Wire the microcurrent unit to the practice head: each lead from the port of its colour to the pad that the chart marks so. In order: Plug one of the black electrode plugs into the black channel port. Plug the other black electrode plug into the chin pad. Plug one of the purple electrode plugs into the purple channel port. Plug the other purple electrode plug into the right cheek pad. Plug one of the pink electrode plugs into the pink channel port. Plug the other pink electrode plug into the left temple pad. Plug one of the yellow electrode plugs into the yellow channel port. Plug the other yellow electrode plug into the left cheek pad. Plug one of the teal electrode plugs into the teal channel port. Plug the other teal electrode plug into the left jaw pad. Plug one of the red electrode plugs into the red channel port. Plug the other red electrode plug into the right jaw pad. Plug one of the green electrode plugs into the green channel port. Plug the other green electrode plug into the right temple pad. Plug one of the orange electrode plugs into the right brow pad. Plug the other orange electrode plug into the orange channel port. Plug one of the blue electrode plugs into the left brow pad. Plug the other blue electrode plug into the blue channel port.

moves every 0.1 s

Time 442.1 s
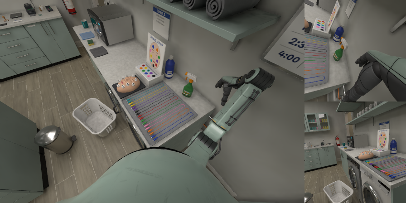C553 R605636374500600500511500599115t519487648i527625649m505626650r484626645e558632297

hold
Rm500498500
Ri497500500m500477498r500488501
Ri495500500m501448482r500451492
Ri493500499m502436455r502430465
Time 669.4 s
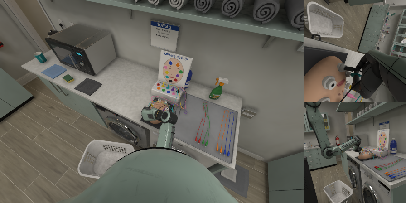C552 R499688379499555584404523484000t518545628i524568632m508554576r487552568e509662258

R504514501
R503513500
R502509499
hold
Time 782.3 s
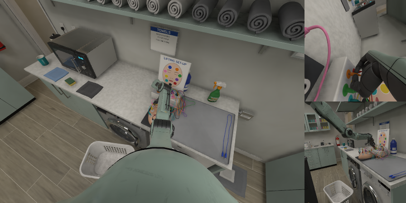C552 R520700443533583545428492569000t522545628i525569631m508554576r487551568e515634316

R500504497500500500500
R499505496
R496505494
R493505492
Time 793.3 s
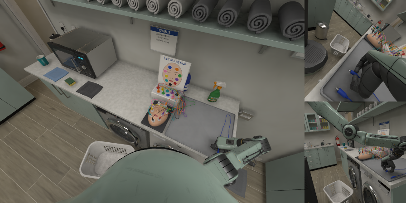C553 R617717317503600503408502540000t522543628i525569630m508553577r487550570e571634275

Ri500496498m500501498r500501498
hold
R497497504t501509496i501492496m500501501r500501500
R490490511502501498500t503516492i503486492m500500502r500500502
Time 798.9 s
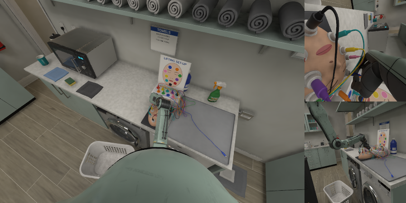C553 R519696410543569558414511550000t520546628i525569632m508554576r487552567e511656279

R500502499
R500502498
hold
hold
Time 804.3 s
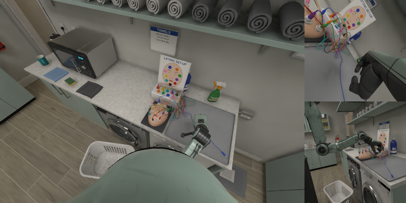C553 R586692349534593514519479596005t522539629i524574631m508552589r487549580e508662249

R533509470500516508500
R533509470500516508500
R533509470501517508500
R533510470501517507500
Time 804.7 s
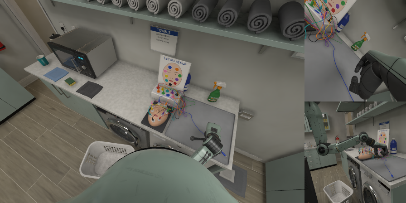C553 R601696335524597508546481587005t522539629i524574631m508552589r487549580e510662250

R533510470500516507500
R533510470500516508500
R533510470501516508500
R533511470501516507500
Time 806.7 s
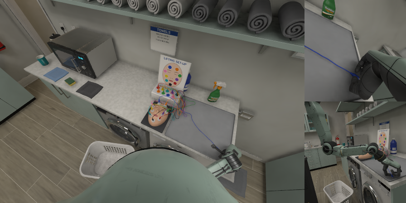C553 R627722312501600505584497554006t522538629i524575631m508552589r487549580e525660255

R500508499
R500506500
Rt500499500
Rt500499500i500501500
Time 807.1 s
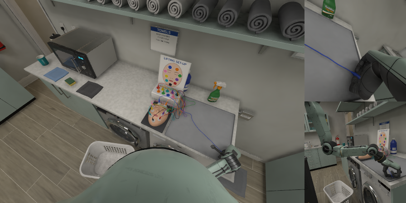C552 R628723312501600505584496553006t522538628i524574631m508552589r487549580e525660255

hold
hold
Rt500501501i500499501
Rt500504501i500496501
hold
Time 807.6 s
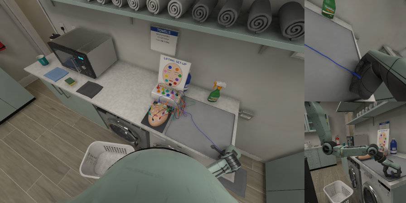C553 R628723312501600505584496553003t522540628i524572631m508552589r487549580e525660255

Rt500504500i500495500
Ri500495500
Rt500499500i500495500
Rt500499499i500499499
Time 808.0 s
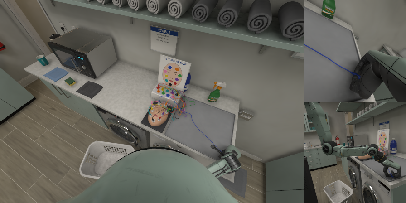C553 R628723312501600505584496553000t522541628i524568631m508552589r487549580e525660255

R499503499t501502498i501498498m500500497r500500497
R499502499t501504498m500500496r500500496
R499498499t501504499i501497499
R499494500m500500496r500500497
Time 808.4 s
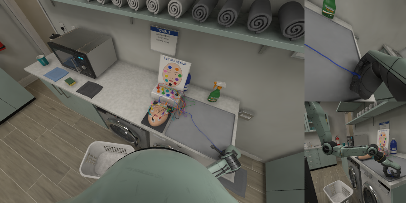C553 R627723312501600505584496553000t522542627i525568630m508552585r487549576e525660255

R500491500i500497499m500500496r500500497
R500490500
R500489500t500504499m500500496r500501497
R500490500
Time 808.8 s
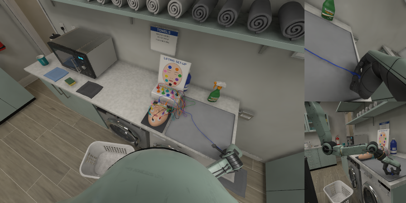C553 R627718312501600505584496553000t522542628i525568630m508552580r487549572e525660255

R500494500i501496499m500500496r500501497
R500498500
Rm500501497r500501497
hold
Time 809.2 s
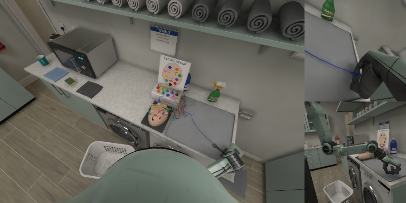C553 R627717312501600505584496553000t522543628i525568631m508553577r487550569e525660255

R498499501500501500500t501506498i500494497m500501500r500501499
R485494508500506500500t502513494i502488493m500500502r500500501
R471490515500512501500t504520490i504482489
R462490519500515500500t503520489i504481488m500501500r500501500
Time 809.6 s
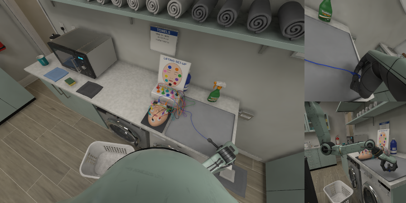C553 R619714316501600505591497542000t522544628i525567630m508553578r487551569e519661254

R459491521500516500500i504480487r500501499
R458493523500516500500t503520489m500500498r500501498
R458495523500517500500
R457496523500517501500m500500499
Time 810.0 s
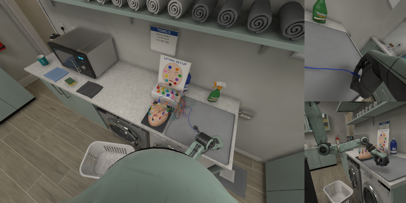C553 R600711326503600504598496518000t522545628i525567631m508554576r487552567e511662251

R456496524500517501500
R455496524500517501500
R454497525500517501500
R454498525500518501500
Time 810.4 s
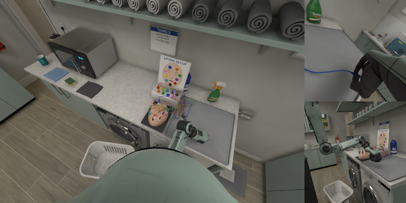C553 R580710336505600504599495491000t522545628i525567631m508554576r487552567e510662254

R454498525500518502500
R454499525499518502500
R454499525499518502500
R458503523499516502500
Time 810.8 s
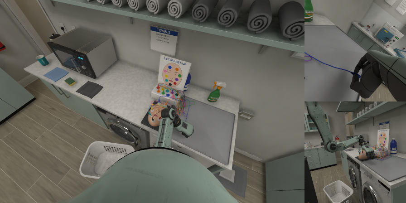C553 R560709347506600503593495464000t522545628i525567631m508554576r487552567e510660266

R466509519499513502500
R479510512500508502500
R492506504500503502500
R499502501
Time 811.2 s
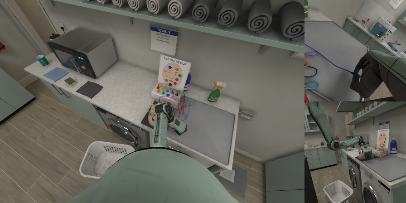C553 R552712351505600502589496454000t522545628i525567631m508554576r487552567e509658274

R500501500
Rt504519490
hold
hold
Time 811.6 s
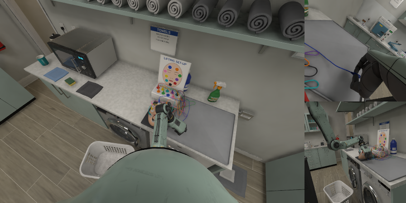C553 R552712351505600502589497455000t522545628i525567631m508554576r487552567e509658274

R501505500t504515492i503483489
R501512500t503511495i502487492m500500499
R500515500t503509496i502489494
R499514500t502507497i502491495
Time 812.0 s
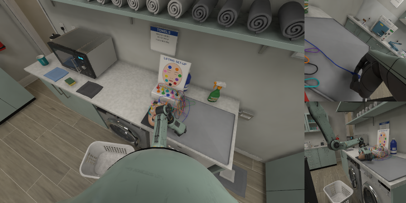C553 R552717351505600502589497455000t523544628i525567631m508554575r487552567e509658275

R499512500t502506498i502492496
R500511500t501505498m500500501
R500509500i500493496
R500507500t501505498i500494496
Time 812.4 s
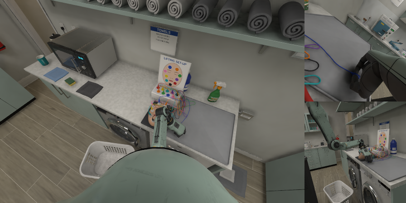C553 R552722351505600502589497455000t523543629i525567631m508554576r487552567e509658275

R500505499t501505498i500495497
R500503500
R500502500t501504498
hold
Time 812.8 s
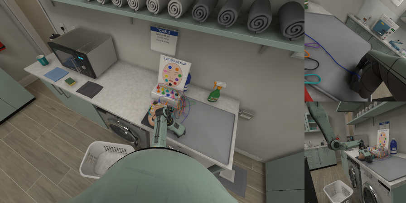C553 R552723351505600502589497455000t523543628i525567630m508554576r487552567e510658275

hold
Rt501504499
Rt500502499i500498499
Rt500500501i500500501
Rt500499500i500501500
hold
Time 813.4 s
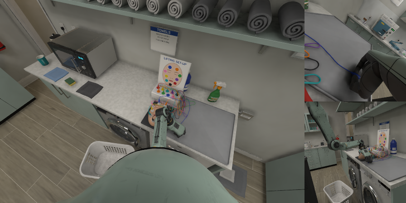C553 R552723351505600502589497455000t523542629i524568631m508554576r487552567e509658275

Rt500499500i500501500
Rt500498500i499502500
Rt500494500i499506500m500500501r500499501
Rt500493501i499508500m500499506r500498506
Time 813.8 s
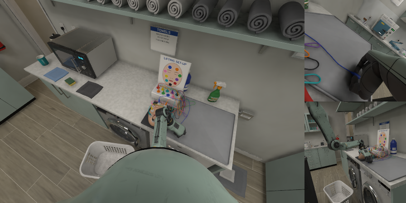C553 R552723351504600502589497455006t523538628i524572630m508554577r487551568e509658275

Rt500494500i499507500m500500507
Ri499505500m500500507r500499506
Rt500499500i500501500m500499509r500498508
Rt500502499i500497499m500499506r500499506
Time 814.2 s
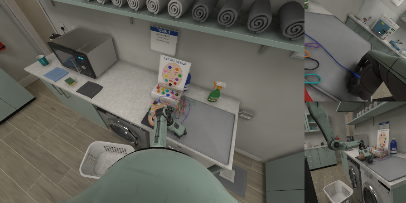C553 R552723351504600502589497455012t522535628i523578630m508553587r487548578e509658275

R500494500500499500500t501510497i502489496m500499501r500500501
R500484500500497500500t502517493i503483492m500500496r500500496
R500481500500492500500t502517493i503484492
R500487500500486499500t499494504i499508505m499500503r500500503
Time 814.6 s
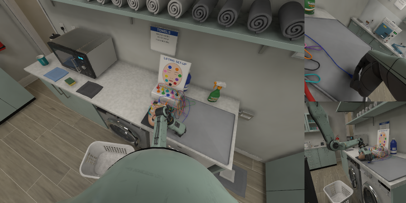C553 R552717351504600502593497463000t524548624i526563624m508552585r487548575e509659272

R500492500500483499500t498490504m500499504
R500493500499482499500t499490504i498511505m500500503
R500493500500482499500t499496502m500501501r500500501
R500493500500482499500
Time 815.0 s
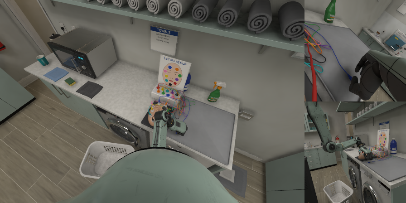C553 R552714351505600503599495490007t522538629i524575630m508552589r487549580e508661264

R500493499500482500500
R500493499500482500500
R500493500500482499500
R500493500500482499500
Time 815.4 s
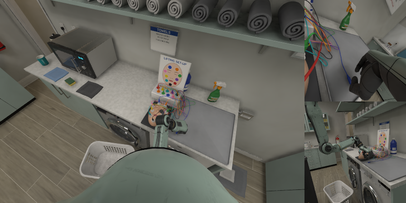C553 R552711351505600503598495519007t522538629i524575630m508553589r487549580e507662255

R500493500500482499500
R500493500501482499500
R500493499500482500500
R500493499500481500500
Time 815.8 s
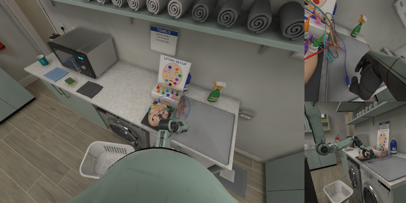C553 R552707351504600504589494546007t522538629i524575630m508553589r487549580e506662248

R500493500500481500500
R500493500500482499500
R500492500500482499500
R500493500500482500500
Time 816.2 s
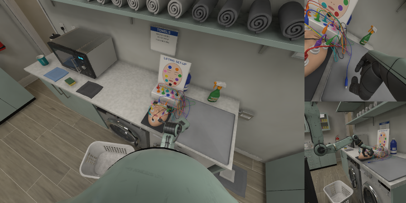C553 R552704351504600505572494569007t522538629i524575630m508553589r487549580e505662243

R501493500500482500500
R501493500500482499500
R500492500500482499500
R500493500500482500500
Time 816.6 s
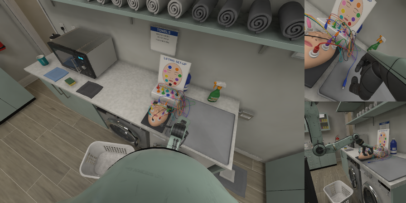C553 R552701351503600506550493587007t522538629i524575630m508553589r487549580e504662242

R500493500500482500500
R501493501500482500500
R501493501500482500500
R500493500499482500500
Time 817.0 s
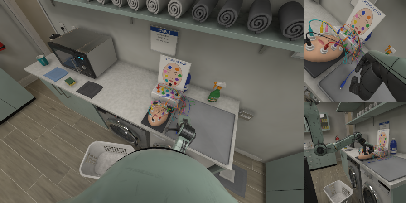C553 R552698351502600506524493597007t522538629i524575630m508553589r487549580e505662245

R500493501499482499500
R501493502500481499500
R502497502500481500500
R502503503499482500500
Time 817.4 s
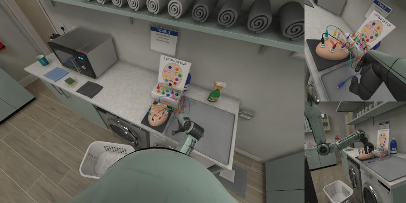C553 R552696352502600507495494600007t522538629i524575630m508553589r487549580e509662250

R501507503499482500500
R501507502500482500500
R501506502500482500500
R501507501499482500500
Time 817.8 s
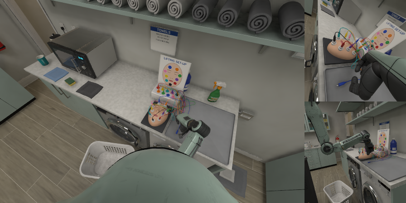C553 R553699353500600506467494594007t522538629i524575630m508553589r487549580e514661256

R501507502499482499500
R501507502500482499500
R501507501500482500500
R501507501499482500500
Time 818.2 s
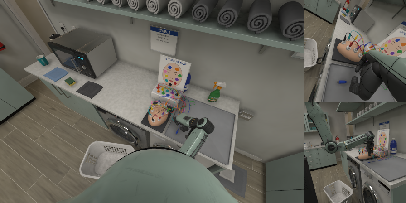C553 R553702354500600506442495581007t522538629i524575630m508553589r487549580e520660263

R501507502499482500500
R501507502500482500500
R501507502500482499500
R501506502499482499500
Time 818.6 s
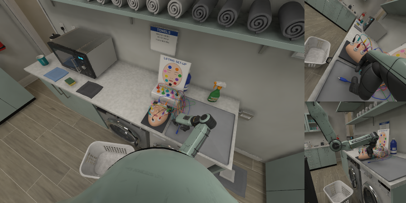C553 R553706354499600505421496561007t522538629i524575630m508553589r487549580e526657270

R501508502499483500500
R501511502500485500500
R501510501500490500500
R500505501
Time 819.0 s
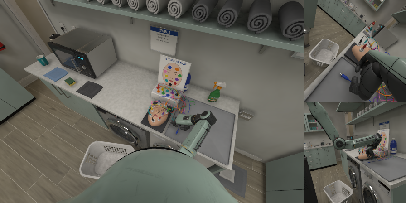C553 R554710355498600505411496545007t522538629i524575630m508553589r487549580e530655276

hold
R500500500500500499500
hold
R500500500
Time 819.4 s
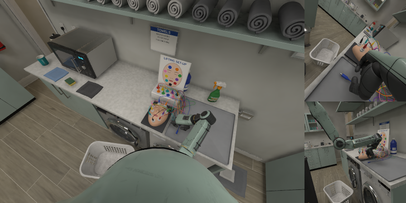C553 R554710355499600505411497545007t522538629i524575630m508553589r487549580e530654277

hold
R499507498
R498517495
R497523494
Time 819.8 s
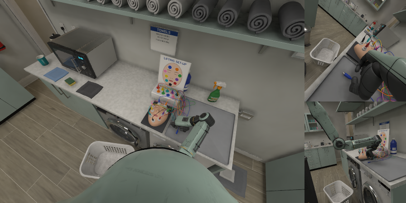C553 R553715354499600505411497545007t522538629i524575630m508553589r487549580e530655276

R497522494
R498518496500501500500
R499514498
R500510500
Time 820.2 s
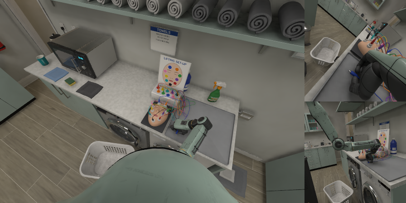C553 R552723352499600504411497546007t522538629i524575630m508553589r487549580e529655274

R501507500
R501503500
R500503500
hold
Rt500499501i500500501
Rt500501501
Rt500505501i500497501
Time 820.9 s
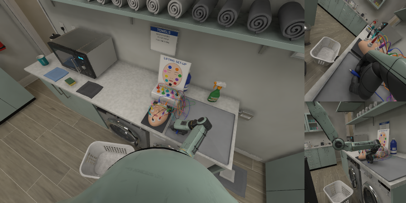C552 R553723353499600505411497546007t522538628i524575630m508553589r487549580e529655275

Ri500496501
Rt500503500i500496500
Rt500502500i500496500
Ri500496501
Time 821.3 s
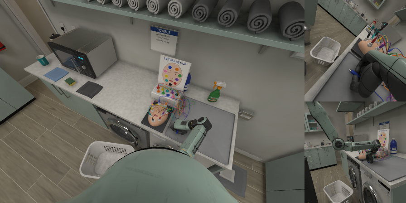C553 R553723353499600505411497546000t522543628i524571630m508553589r487549580e529655275

Rt500498500i500500501
Rt500500499i500499499m500500499r500500499
Rt501502498i501498498m500500496r500500496
R500498499i500498499
